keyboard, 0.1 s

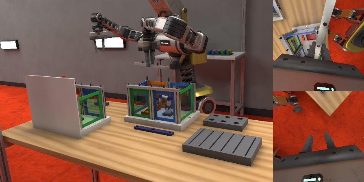R -255 161 1843, 0 100 0, -94 0 -33, 39. L 57 214 1437, 0 100 0, 83 0 56, 20. Base. Camera 477, -2 24 97, 100 7 0

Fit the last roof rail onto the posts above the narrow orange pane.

L> d1 x20 B 0 0 3.1
